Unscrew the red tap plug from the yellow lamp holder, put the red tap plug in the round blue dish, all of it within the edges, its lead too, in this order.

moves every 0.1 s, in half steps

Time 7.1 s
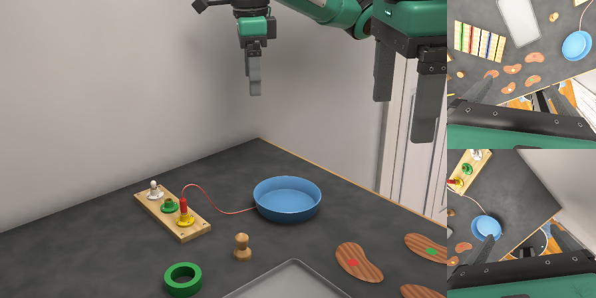C526 R511571462500600500497500600110e577550520 L550554371501600501497499600110e613512304

R501498503 L503498503500500500490
L497508512502498501500
R504498502 L490524528503494503473
L479544547505490504500
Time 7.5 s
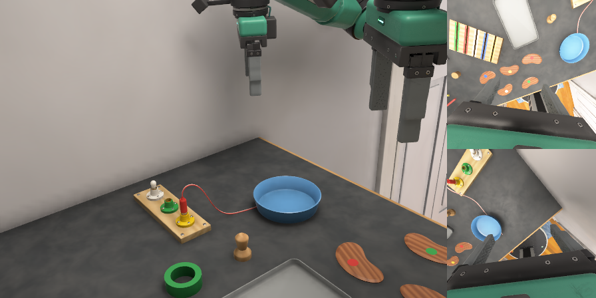C526 R511571462500600500497500600110e576550520 L548558374499600502495498600082e612515306

L471560564509486504482
L468570571513484506500
L468574571513482506482
L471576570514482504500
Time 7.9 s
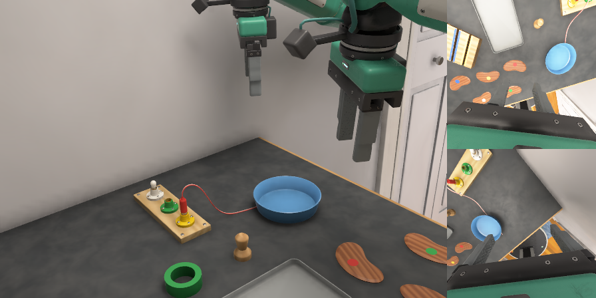C526 R511571462500600500497500600110e577550520 L541573388496599510483489598046e608527315

L471578570515482505483
L472580568515484505500
L471582564514484504500
L473584560514484504500
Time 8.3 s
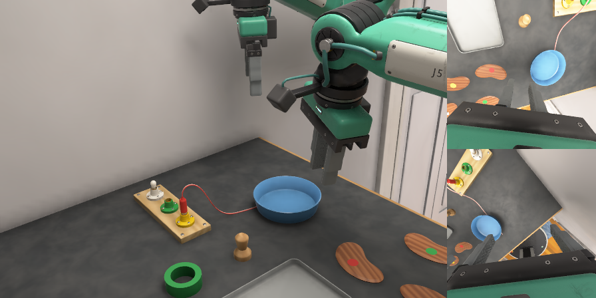C526 R511571462500600500497500600110e577550520 L534590402492598520472479593029e607539327

L477586557514482504500
L481578546514484502500
L488562532510488502497
L494538517505494502500
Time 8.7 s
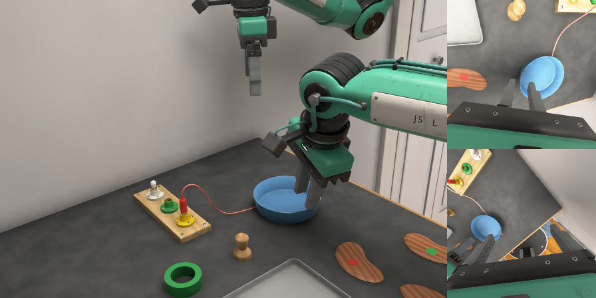C526 R511571462500600500497500600110e577550520 L530605410489596527463471588026e608547336

hold
hold
hold
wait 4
L503496503
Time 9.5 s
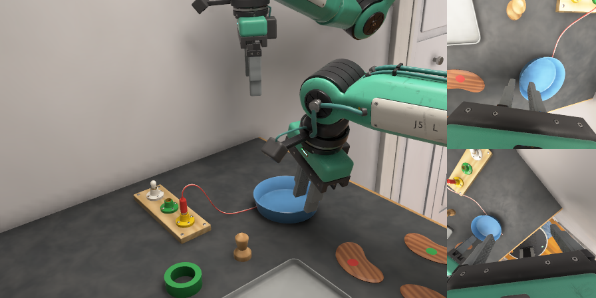C526 R511571462500600500497500600110e577550520 L530606411488595527463470588026e608548337

hold
hold
L502500501
L501514503
L502530505500500500495
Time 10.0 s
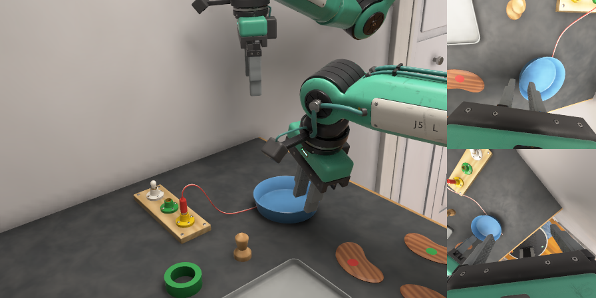C526 R511571462500600500497500600110e577550520 L530607411488595527463470588026e609549337

L501534507
L500530509
L499524508
L501516507
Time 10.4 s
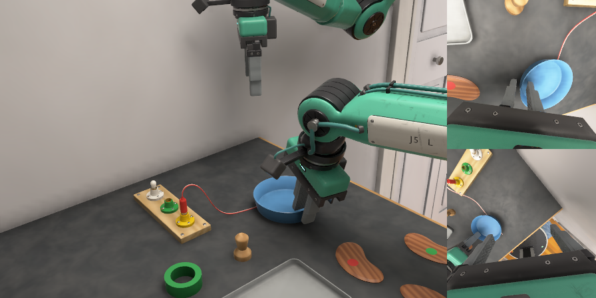C526 R511571462500600500497500600110e577550520 L530614412488595527463470588021e609551340

L501506503
hold
hold
L502498501500500500480
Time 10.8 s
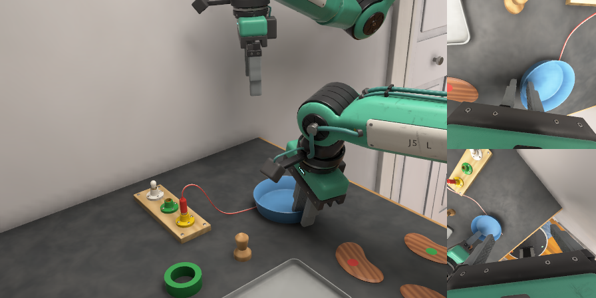C526 R511571462500600500497500600110e577550520 L530615413488595527463470588021e609551341

hold
hold
hold
hold
hold
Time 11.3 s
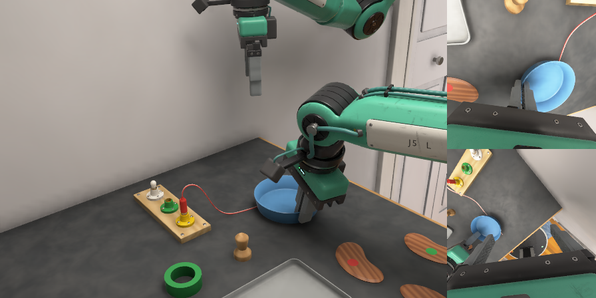C526 R511571462500600500497500600110e577550520 L530615413488595527463470588004e609551341

L503490499
L504484495
L508482488
L511486481
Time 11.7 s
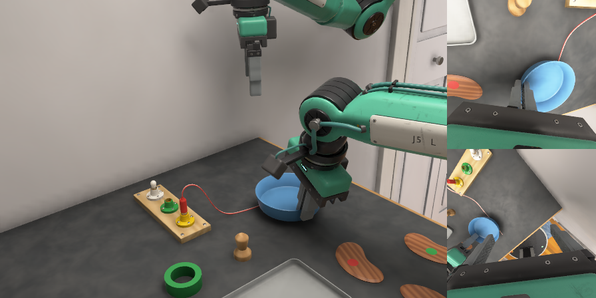C526 R511571462500600500497500600110e577550520 L530613411488596527463470588004e609550339

L513490475
L514496473498500499500
L512506477e503490484
L509512480496500498500
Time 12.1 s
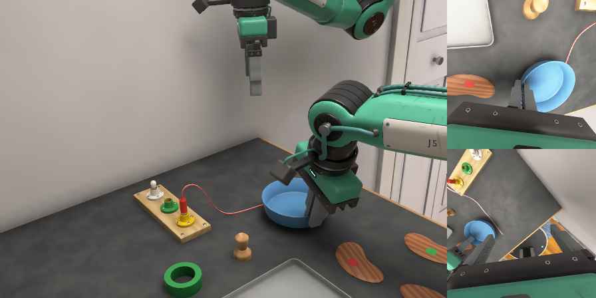C526 R511571462500600500497500600110e577550520 L533613405489596526462472588004e612548335

L506512487
R501498503 L504508495498500499500
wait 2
L503498503
hold
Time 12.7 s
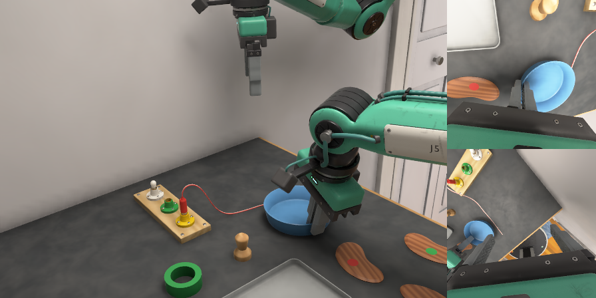C526 R511571462500600500497500600110e576550520 L533615404490596525462473589004e612548334

hold
hold
L502498501500500500516
hold
hold
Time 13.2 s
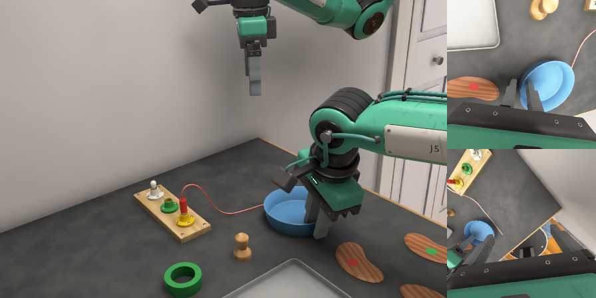C526 R511571462500600500497500600110e576550520 L533615404490596525462473589020e612548334

hold
L503486499
L504466495
L499440493496504500516
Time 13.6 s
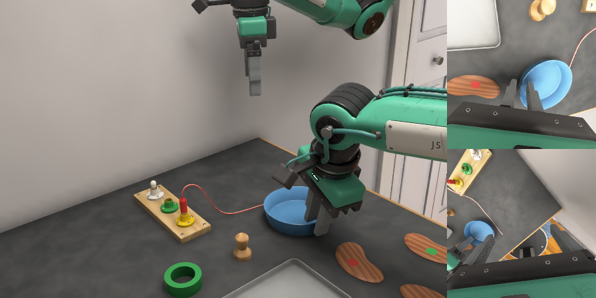C526 R511571462500600500497500600110e576550520 L534612403490596525462473589020e612547333

L489418491490514502500
L469414497488522501500
L446426509487526501500
L426444518487528501500
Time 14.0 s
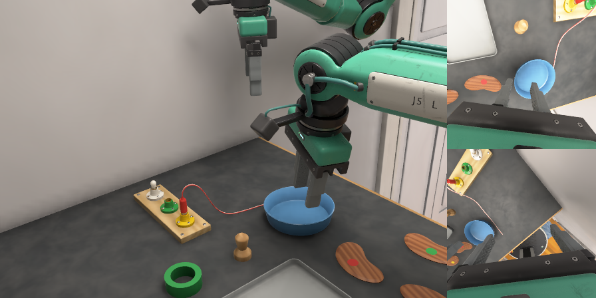C526 R511571462500600500497500600110e576550520 L527596402492598519475480595036e602542332

L415458523487528499500
L412472524487528499500
L411482524487528499500
L409490523486528498500
